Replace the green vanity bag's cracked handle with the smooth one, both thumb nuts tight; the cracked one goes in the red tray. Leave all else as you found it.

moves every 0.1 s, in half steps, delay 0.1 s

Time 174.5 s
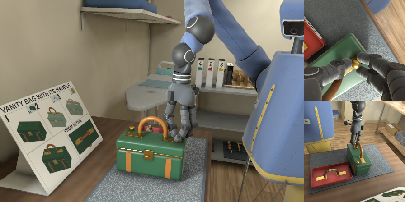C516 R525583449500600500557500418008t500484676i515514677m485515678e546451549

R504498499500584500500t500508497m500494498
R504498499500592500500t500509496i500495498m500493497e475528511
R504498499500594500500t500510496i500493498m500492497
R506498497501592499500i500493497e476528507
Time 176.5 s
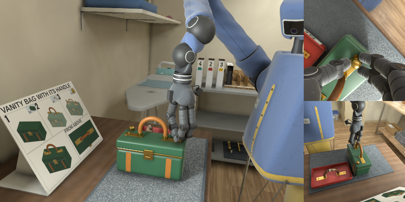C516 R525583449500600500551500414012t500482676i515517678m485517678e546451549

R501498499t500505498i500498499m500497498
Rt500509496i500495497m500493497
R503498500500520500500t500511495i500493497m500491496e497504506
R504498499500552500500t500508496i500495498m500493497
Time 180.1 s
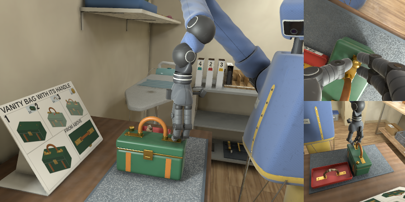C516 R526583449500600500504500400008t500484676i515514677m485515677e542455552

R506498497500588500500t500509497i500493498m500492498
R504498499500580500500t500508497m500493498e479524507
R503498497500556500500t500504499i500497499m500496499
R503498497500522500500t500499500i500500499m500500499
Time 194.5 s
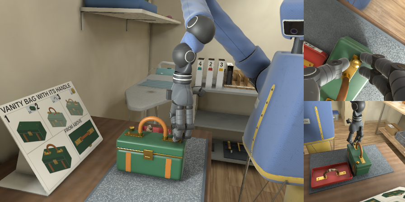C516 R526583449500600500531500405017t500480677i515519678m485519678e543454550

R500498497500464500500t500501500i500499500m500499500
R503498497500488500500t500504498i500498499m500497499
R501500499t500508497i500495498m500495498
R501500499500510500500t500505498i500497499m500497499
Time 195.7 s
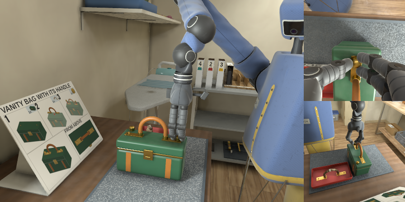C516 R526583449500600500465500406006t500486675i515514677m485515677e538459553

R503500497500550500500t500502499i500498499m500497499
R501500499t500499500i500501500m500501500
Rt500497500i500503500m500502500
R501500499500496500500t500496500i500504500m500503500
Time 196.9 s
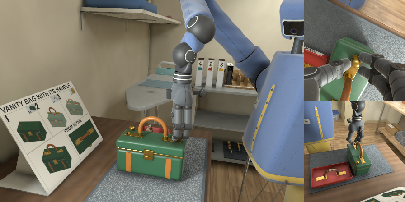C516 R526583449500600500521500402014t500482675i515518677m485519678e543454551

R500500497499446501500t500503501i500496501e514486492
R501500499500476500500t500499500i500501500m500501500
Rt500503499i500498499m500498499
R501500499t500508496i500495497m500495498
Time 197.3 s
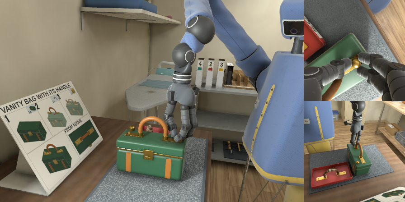C516 R525583449500600500560500420011t500483677i515516678m485516678e546451549

R503500500500520500500t500505498i500496499m500496499
R503498500500550500500
R504498499500574500500t500504499m500496499e477524508
R504500499500588500500t500505498i500497499m500494498
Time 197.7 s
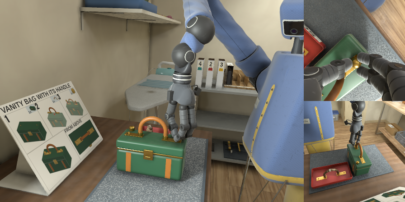C516 R525583449500600500544500410008t500485675i515515677m485516678e544453550

R506498500501594499500t500507498i500496498m500494498e473528510
R504500499501594499500t500508497i500495498m500493498
R504500499500590500500i500493497m500492497e476528507
R504498499500584500500t500508497
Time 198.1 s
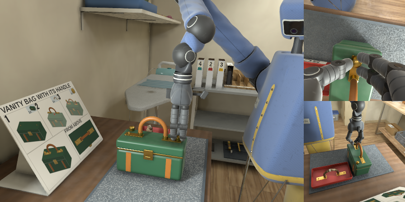C516 R526583449500600500476500403006t500486675i515514677m485515677e539459553

R503498497501568499500t500506498i500495498m500495498
R503498497501536499500t500501500i500499500m500499500
Rt500498500i500502500m500502500
Rt500497500i500503500m500503500
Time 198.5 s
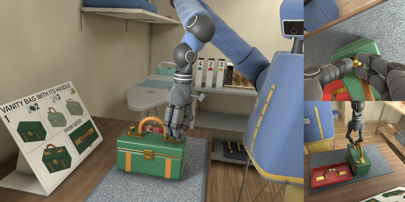C516 R527583449501600500433500426005t500486676i515513677m485514677e535463554

R501500499501488501500t500496500i500504500m500504500
R500500500500460500500i500504500m500504500e511486497
R500498500500434500500
R499498499499416501500
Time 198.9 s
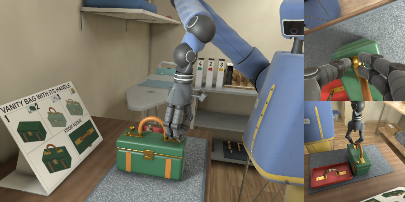C516 R526583449500600500444500417013t500482676i515517677m485518677e536461553

R499498499499406501500t500499500i500501501e524476493
R499498499500404500500t500498501i500501501m500501501
R500498497500404500500t500503501i500498501m500498501e525472489
R500498497499412501500i500496501m500497501
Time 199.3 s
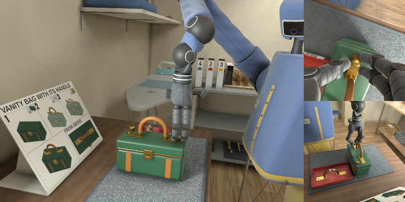C516 R526583449500600500510500401016t500481676i515519678m485519677e541456551

R500498497499428501500t500505500i500496500m500495500
R500500497500458500500t500501500i500495500m500495500
R500500497t500504498i500498499m500498499
R501500499501498501500t500508497i500496498m500496498
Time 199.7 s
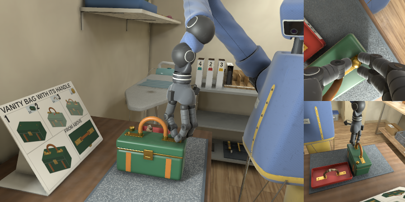C516 R525583449500600500559500419010t500484677i515515678m485516678e545452550

R501500499501504501500
R504498499500532500500t500507497i500496498m500495498e492508506
R504498499500562500500t500508497i500495498m500494498
R504498499500582500500t500509497e475526511
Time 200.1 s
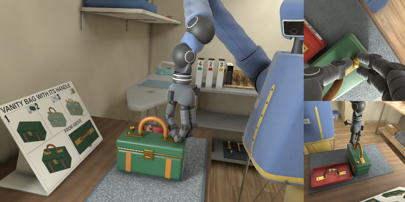C516 R525583449500600500551500414007t500485676i515514677m485516678e545452550

R504500499500590500500t500510496i500494498m500492497
R506500497500594500500t500510496i500493498e473530513
R506500497500594500500t500510496m500492497
R504498499501588499500e476528507
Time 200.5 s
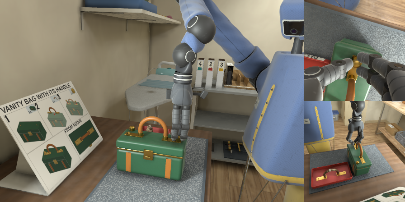C516 R526583449500600500486500401006t500486676i515514677m485515677e540458552

R503500497501580499500
R503500497500556500500t500504498i500497499m500497499
R501498499t500499500i500500499m500501500
R501498499500504500500t500498500i500502500m500502500
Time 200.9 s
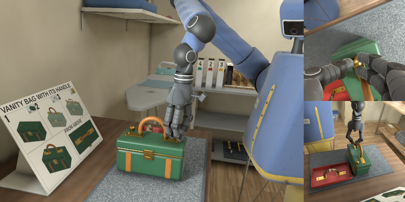C516 R527583449500600500434500425005t500487676i515514677m485514677e535463554

Rt500497500i500503500m500503500
Rt500496500i500504500m500504500
Rt500496500i500504500m500504500
Ri500503500m500503500
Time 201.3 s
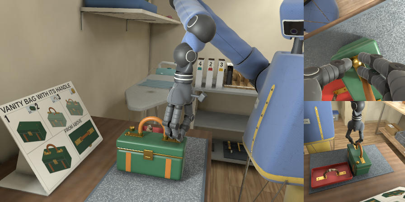C516 R527583449500600500433500426011t500483676i515517677m485517677e535463554

R501498499500480500500m500501500e508490497
R500498500500448500500t500498500
R500498500501424501500t500498500
R499500499501412501500i500501501m500501501e520476492
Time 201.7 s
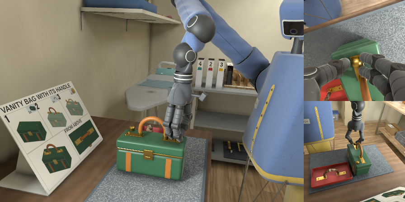C516 R526583449500600500448500414017t500480676i515520677m485520677e537461553

R499498499500406500500e525472492
R499498499500402500500
R500498497499408501500t500504500i500495500m500495500e523474492
R500500497499418501500
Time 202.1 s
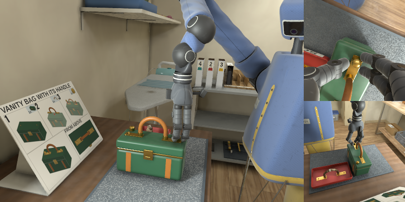C516 R526583449500600500517500402020t500479676i515521678m485521678e542455551

R500498497500438500500i500494500m500495500
R500500497500470500500t500504501i500496500m500499500
R501500499500492500500t500502499i500498499m500498499
Rt500506497i500495497m500494497
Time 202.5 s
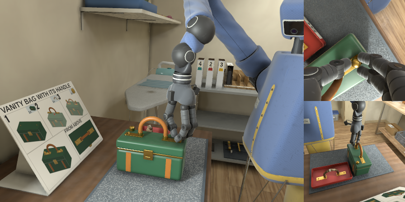C516 R525583449500600500559500419010t500483676i515515678m485516678e545452549

R503500500500514500500t500508496i500493497m500492497
R503498500500544500500e489512506
R503498500500572500500t500508497i500494498m500492497
R506498500500586500500t500509496i500493497m500491497e475526511
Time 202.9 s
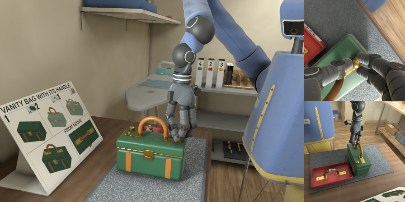C516 R525583449500600500546500411006t500485675i515513677m485515677e544453550

R504498499500592500500t500511496i500492497m500490497
R504500499501594499500t500511495i500491496m500489496e475530508
R504500499501592499500t500507497i500494498m500493497
R504500499500586500500t500503499i500497499m500496499e477528506
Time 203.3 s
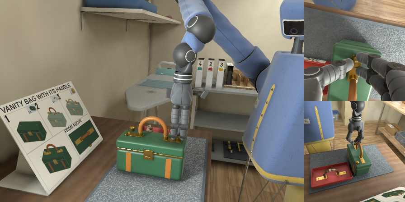C516 R526583449500600500479500402003t500487675i515512677m485513677e539458553

R503500497500574500500t500501500i500499500m500498499
R501500499501542499500t500499500i500502500m500501500
R501500499t500495501i500506501m500504501
Rt500492501i500508501m500507501
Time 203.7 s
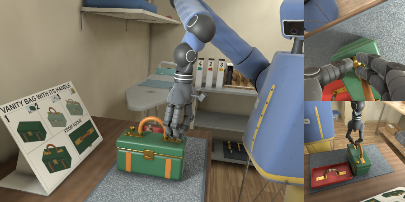C516 R526583449500600500433500426004t500486675i515512677m485514677e535463554

R501500499501494501500i500508502
R500498500500466500500i500507502m500506501
R500498500500438500500i500503501m500502501e516480499
R500498500499418501500i500501500m500501500
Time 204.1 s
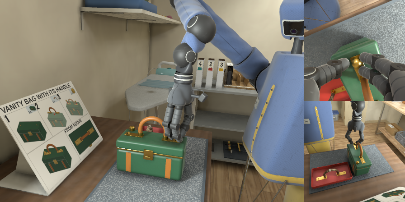C516 R526583449500600500441500419019t500478676i515520678m485520678e536462553

R500498497499406501500i500499500m500499500e523474492
R499498499500404500500
R499498499501404501500t500502501i500497500m500497500e524474487
R499498499499412501500t500504501i500494500m500494500
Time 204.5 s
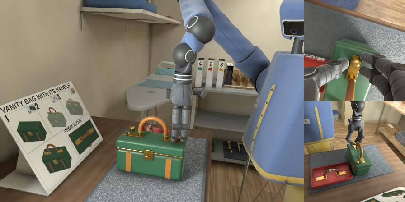C516 R526583449500600500506500400020t500478676i515521678m485521678e541456552

R500498497500422500500t500505500e521478490
R500500497500450500500t500506500i500494500m500495500
R503500497500482500500t500503499i500498499m500498499
Rt500506497i500496498m500495498
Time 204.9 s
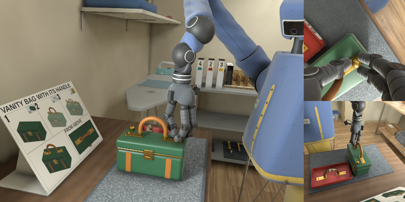C516 R525583449500600500558500419010t500483677i515515679m485516679e546451549

Rt500509495i500494496m500493496
R503500500500526500500t500508496i500494497
R503498500500558500500e483518508
R504498499500578500500t500508496m500492497
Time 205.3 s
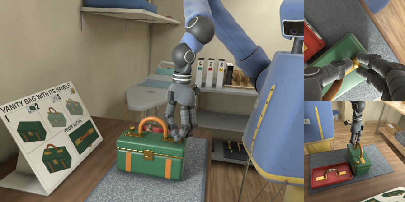C516 R525583449500600500553500415006t500485675i515513676m485515677e545452550

R506500500500588500500t500509496i500494498m500492497
R504500499500592500500t500506498i500496499m500494499e475528508
R504500499501594499500t500503500i500499500m500497500
R506500497501590499500t500500501i500501501m500499500e476528504
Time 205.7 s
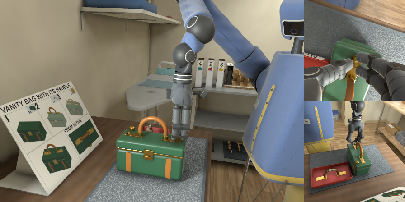C516 R526583449500600499490499401004t500487674i515512676m485513677e540458553

R504500499501584499500m500498499
R503500497500562500500m500499500
R501500499500530500500i500499500m500499500
Rt500499499i500501499m500501500
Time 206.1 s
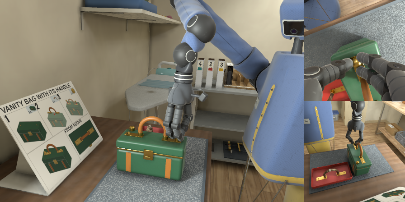C516 R527583449500600500435500424006t500486676i515513677m485514677e535463554

R501500499501498501500t500498500i500502500m500502500
R501500499501482501500t500496500i500504500m500504500
R500500500500454500500e513484496
R500498500500428500500i500503500m500503500
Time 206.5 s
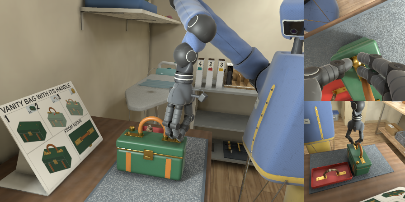C516 R527583449500600500436500423009t500484675i515515677m485516678e535463554

R500498500500414500500
R499498499500406500500e523474492
R497498497500402500500t500498500i500501500
R500498497499406501500t500503501i500498501m500496500e525474489
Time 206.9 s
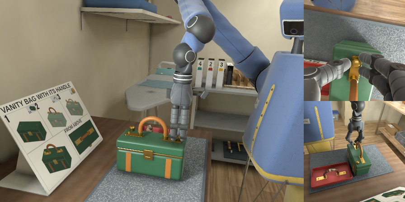C516 R526583449500600500494500400014t500482676i515518677m485519678e540457552

R500500497499416501500t500503501
R500498497499432501500i500497501
R499500499500464500500t500501500i500501500m500501500
R501500499501490501500t500506497i500496498m500496498
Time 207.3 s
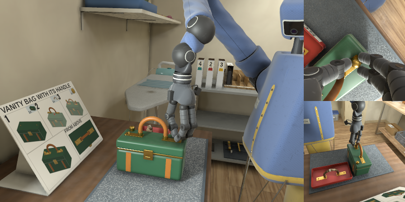C516 R525583449500600500555500417010t500483677i515516678m485516678e545452550

R503500497501498501500t500510495i500493497m500493497
R503498497500508500500t500507497i500494498m500494498
R503498500500538500500t500508497m500494498e487512507
R506498500500568500500
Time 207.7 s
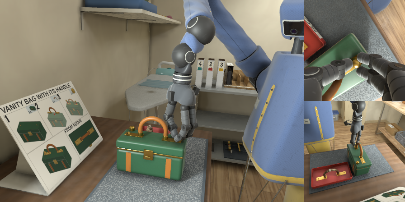C516 R525584449500600500557500418007t500485675i515514677m485515677e545452549

R506500500500584500500t500509496i500494498m500494498e475526511
R504500499500590500500t500506498i500497499m500495499
R506500497501594499500t500502500i500499500m500498500e475530508
R506500497500594497500t500500501i500501500m500499500
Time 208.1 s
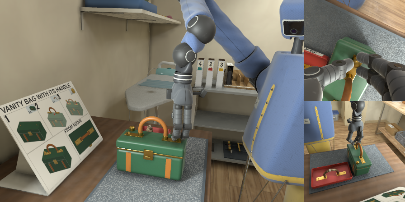C516 R526583449499600500501500400004t500487675i515513677m485514677e540457552

R503500497500588500500t500501500e476528507
R503502497500578500500t500503499i500499500m500497499
R503502497500550500500
R501502499501520499500
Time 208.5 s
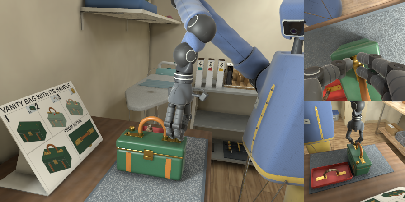C516 R526583449500600500439500421005t500486676i515513676m485515677e535462554

hold
hold
R501500499t500502499m500498500
R501500499500498500500t500501500m500499500
Rt500499500i500501500m500501500
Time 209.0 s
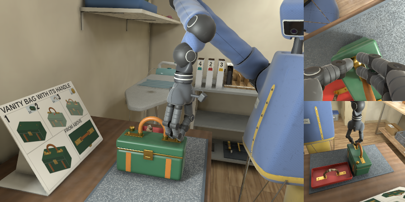C516 R527583449500600500432500426005t500486676i515513677m485515677e535464554

R501500499500494500500t500497500i500503500m500503500
R500500500501466501500t500496500i500505500m500504500e510486496
R500500500501436501500t500496500m500504500
R499498499500418500500i500504501m500503500e520476494
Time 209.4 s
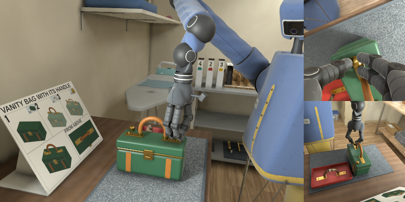C516 R526583449500600500441500419009t500484676i515514676m485517677e536462553

R497498500500408500500m500501500
R499498499499404501500t500498500e524474493
R500500497499404501500t500501501i500500501m500499501
R500498497500412500500t500503501i500497501m500497501e523476489
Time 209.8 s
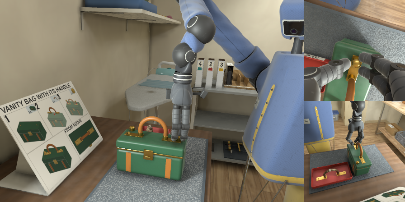C516 R526583449500600500506500400015t500481676i515518677m485519677e541456552

R499498499500424500500m500496501
R500498497499450501500t500504500i500496500m500495500
R501500499500480500500t500504499i500498499m500497499
Rt500509496i500494498m500494497
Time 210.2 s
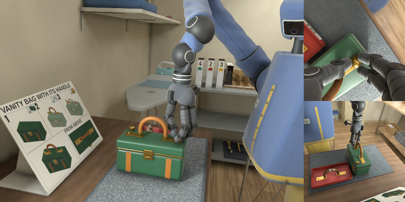C516 R525583449500600500558500419010t500484677i515515678m485516679e545452550

R501500499500502500500t500514493i500491496m500490495
R504500499500526500500i500490496m500489495
R504498499500558500500m500490497e483516506
R504500499500578500500t500511496i500494498m500491497
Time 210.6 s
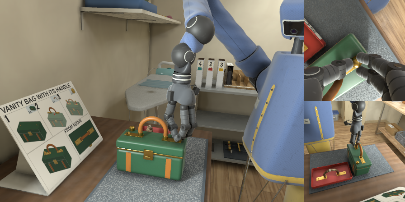C516 R525583449500600500553500415004t500487675i515512676m485514677e544453550

R504502499500590500500t500506498i500498500m500496499e473530510
R506502497501594499500t500502500i500502501m500499500
R506502497501596499500t500501500e472532506
R503502497500592500500
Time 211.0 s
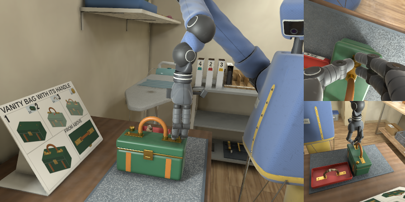C516 R526583449500600500491500400001t500488675i515509676m485514677e539458553

R503504497500584500500e477528506
R501504499501564499500t500502499
R500502497501532499500
hold
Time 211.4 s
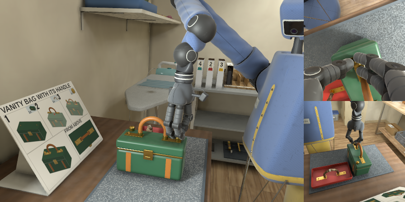C516 R527583449500600500435500424001t500488675i515507675m485515678e535463554

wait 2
R500500500t500499500i500507502m500499499
R500498500501498501500t500493501i500512503m500504500
R499498499501496501500t500489501i500515503m500508500
R500496497500492500500t500489501i500514503m500508501
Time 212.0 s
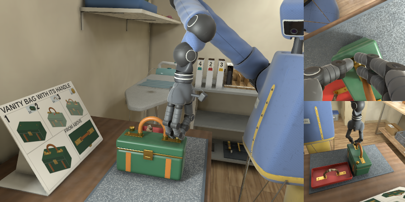C516 R527583449500600500433500426005t500486675i515510675m485516677e535463554

R501488499500488500500
R503470500
R501448499i500501500
R501428499500498500500e533464510
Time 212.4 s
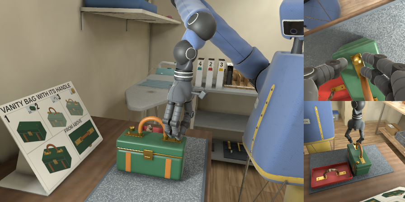C516 R526580449500600500438500421026t500475677i515524678m485523678e537461554

R497416500e538456510
R477422511e533464516
R450438524e524476518
R429466534500492500500e514488520
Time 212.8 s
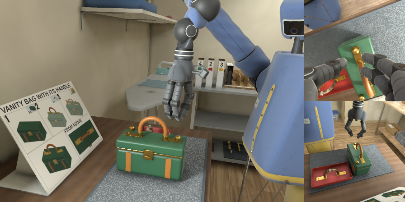C516 R524563450500600500439500421027t500475677i515524678m485524678e544452557

R418488539500484500500
R415498542501480501500
R415498542501478501500
R415500542501478501500e501500504
